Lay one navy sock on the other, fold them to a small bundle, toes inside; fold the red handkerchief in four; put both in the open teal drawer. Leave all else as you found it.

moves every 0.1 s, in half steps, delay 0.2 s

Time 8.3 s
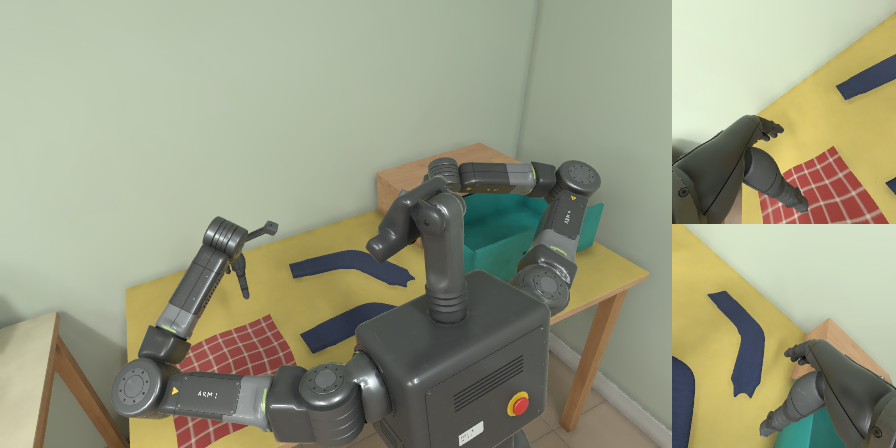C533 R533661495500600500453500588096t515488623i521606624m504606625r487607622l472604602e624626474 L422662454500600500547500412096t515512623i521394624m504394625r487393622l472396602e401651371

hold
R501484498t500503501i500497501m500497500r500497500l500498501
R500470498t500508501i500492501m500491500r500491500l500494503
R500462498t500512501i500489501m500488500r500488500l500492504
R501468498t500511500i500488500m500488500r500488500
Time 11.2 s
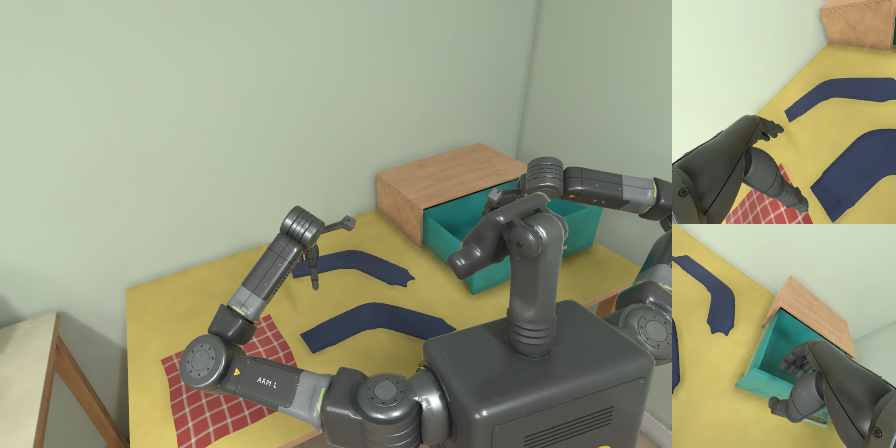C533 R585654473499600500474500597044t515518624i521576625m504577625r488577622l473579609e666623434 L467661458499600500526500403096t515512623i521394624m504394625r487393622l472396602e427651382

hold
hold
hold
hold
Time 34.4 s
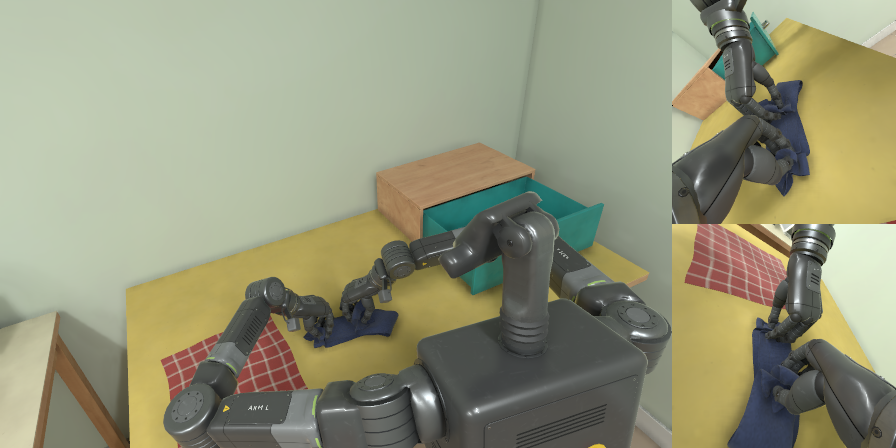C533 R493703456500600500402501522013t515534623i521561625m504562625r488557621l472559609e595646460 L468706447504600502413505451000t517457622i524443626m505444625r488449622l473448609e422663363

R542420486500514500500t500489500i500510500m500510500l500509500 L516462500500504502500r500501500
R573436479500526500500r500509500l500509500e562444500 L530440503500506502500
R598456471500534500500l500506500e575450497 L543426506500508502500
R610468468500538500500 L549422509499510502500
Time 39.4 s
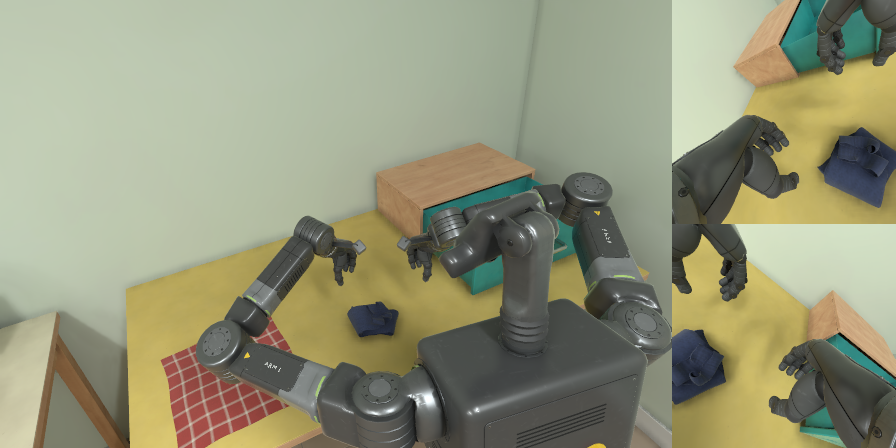C533 R536677471500600500472500596042t515519624i521575626m504576625r487576622l473577610e622625457 L485678473500600500462500408042t515481624i521425625m504425626r487425622l473422609e431654391

R498498537502518500500e480494501 L464496521500460502500
R498498537502520500500 L464494521500460502500
R498496533500518500500 L468494520502464501500
R499498529500516500500 L471496517500470500500
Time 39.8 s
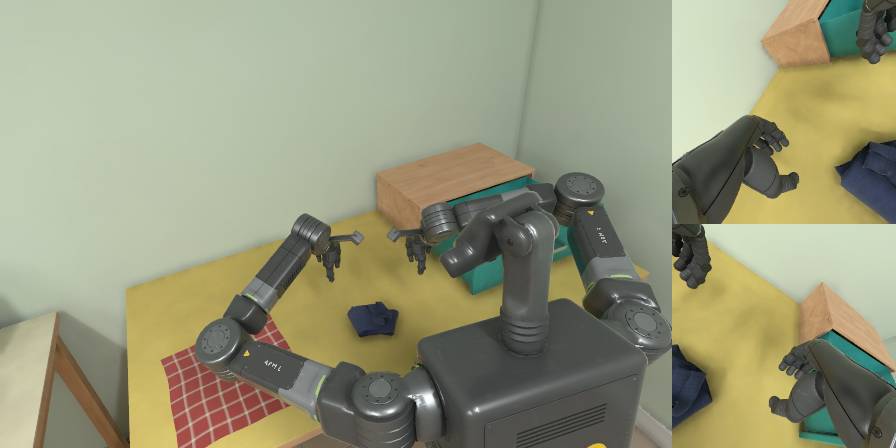C533 R535677478500600500485500599042t515519624i521575626m504576625r487576622l473577610e619625458 L478678477500600500488500401042t515481624i521425625m504425626r487425622l473422609e431652391

R500498518 L482498510500480500500
R502498508
R502498500500502502500
hold
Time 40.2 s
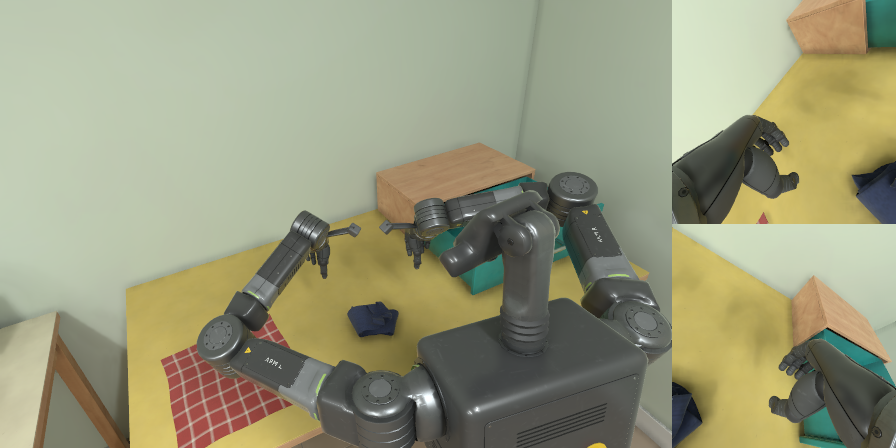C533 R534677484500600500494500600042t515519624i521575626m504576625r487576622l473577610e615625458 L472678480500600500507500400042t515481624i521425625m504425626r487425622l473422609e432651392

hold
B500501502
B499509509
B496521522
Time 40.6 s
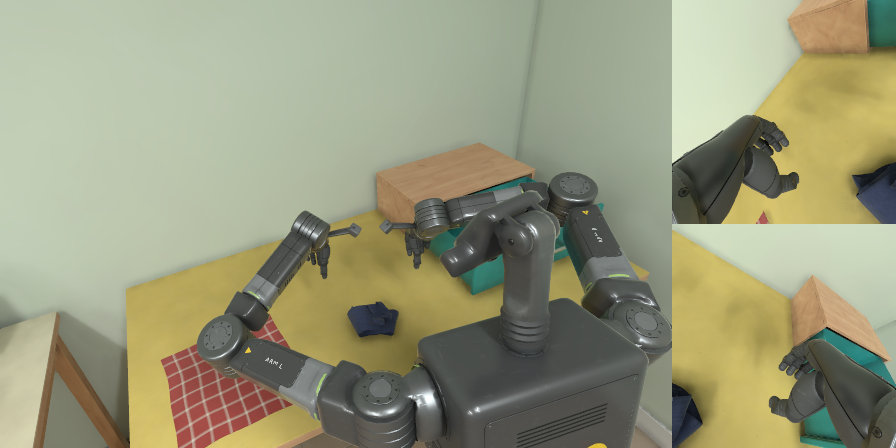C533 R534677484500600500494500600042t515519624i521575626m504576625r487576622l473577610e615625458 L472677480500600500507500400042t515481624i521425625m504425626r487425622l473422609e432651392

R495496495 B494534536
B492544548
R492496494501500498500 L490498494 B490551556
B489555560
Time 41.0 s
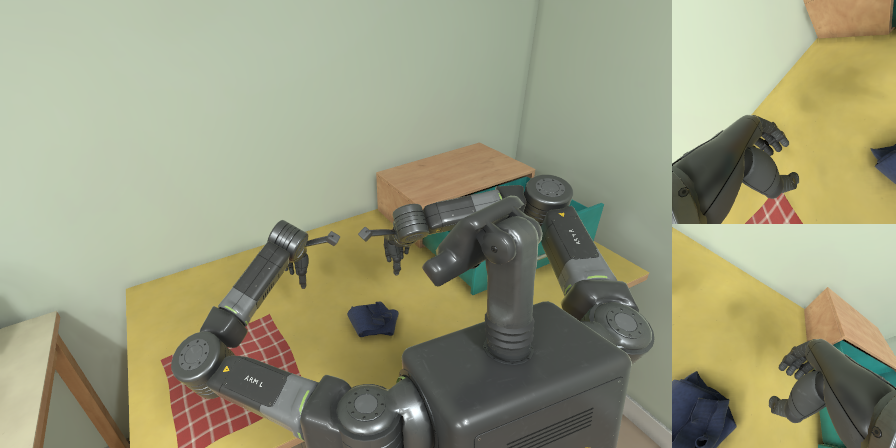C533 R509677475499600500484500599042t515519624i521575626m504576625r487576622l473577610e592625457 L448677465499600500517500401042t515481624i521425625m504425626r487424622l473422609e416651373

B489556560
R504496499 B490552556
B491546551
B493538542
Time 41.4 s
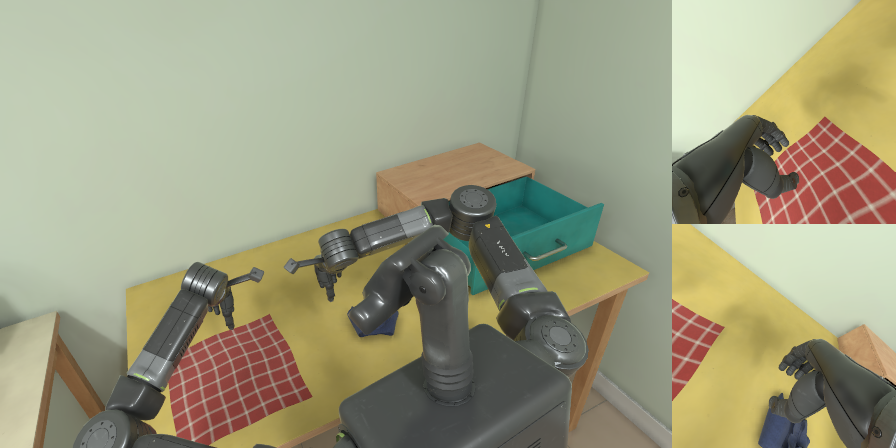C533 R465677451500600501467500594042t515519624i521575626m504576625r487576622l473577610e551625450 L407677431500600500534500406042t515481624i521425625m504425626r487424622l473422609e393651335

B495528531
B497515517
hold
hold
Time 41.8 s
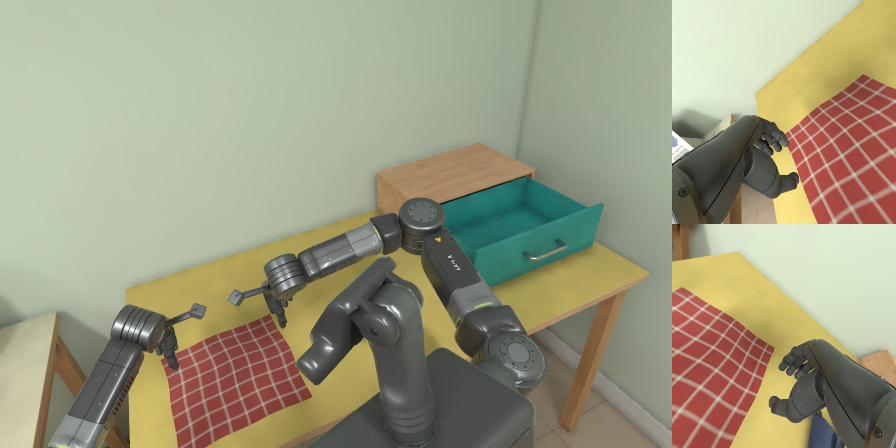C533 R444677436500600501458499591042t515519624i521575626m504576625r487576622l473577610e530625443 L388678410500600501543500410042t515481624i521425625m504425626r487425622l473422609e384651314

hold
hold
hold
hold
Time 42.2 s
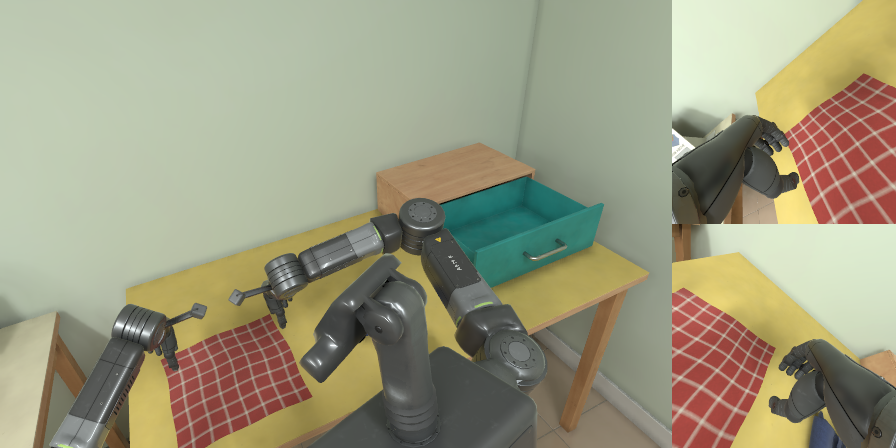C533 R445678437500600500458500591042t515519624i521575626m504576625r487576622l473577610e530625443 L389677411500600500543500410042t515481624i521425625m504425626r487424622l473422609e384651314

hold
hold
R500526500 L501526498
R497556497500498500500 L499554494
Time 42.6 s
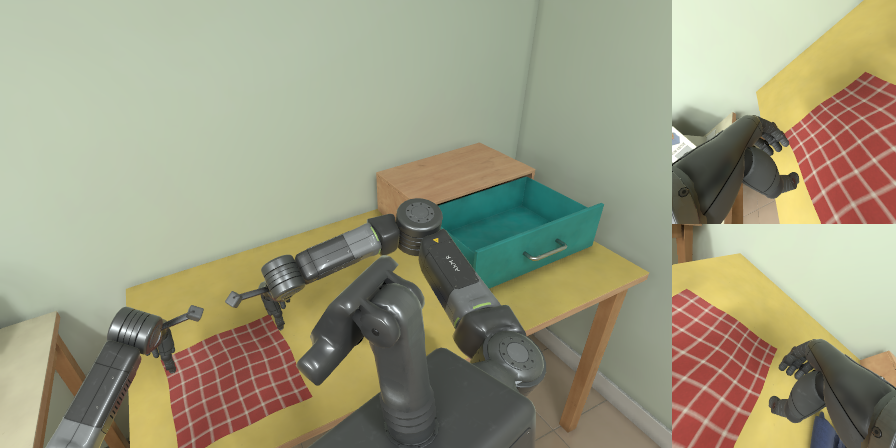C533 R445677436500600500458500591042t515519624i521575626m504576625r487576622l473577610e530625443 L389677410500600500543500410042t515481624i521425625m504425626r487425622l473422609e384651314

R493580496 L496580493500498500500
R493582496500498502500 L499582494
R493580497500498502500 L498580492500498500500
R495568497 L501566494
